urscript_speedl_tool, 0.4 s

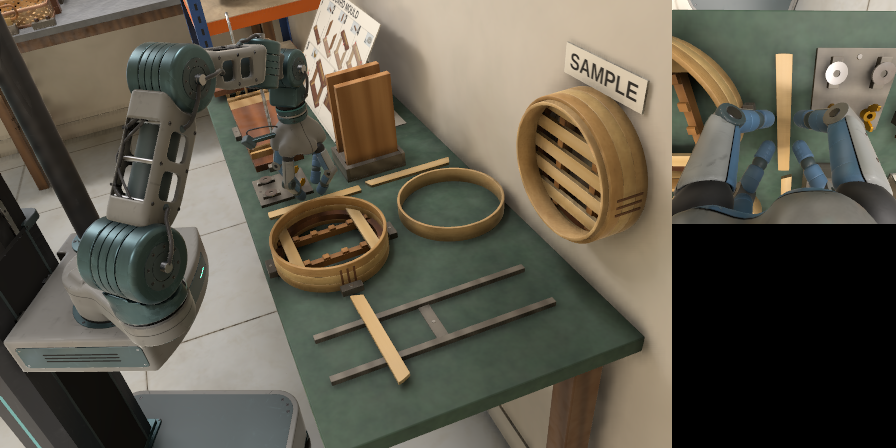R -159 668 1047, 0 100 0, 45 0 89, 41, tips 0 -30 157, 30 0 157, 0 30 157, -30 0 157. Base. Camera 720, -9 59 80, 99 15 0

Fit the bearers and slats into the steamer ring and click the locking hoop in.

speedl(in_tool([-0.001, -0.001, 0.069, 0.00, 0.00, 0.00]), a=5)
rq_move(190)
set_thumb([0.000, 0.000, 0.000])
set_index([0.000, 0.000, 0.000])
set_middle([0.000, 0.000, 0.000])
set_ring([0.000, 0.000, 0.000])
set_base([0.000, 0.000, 0.000])
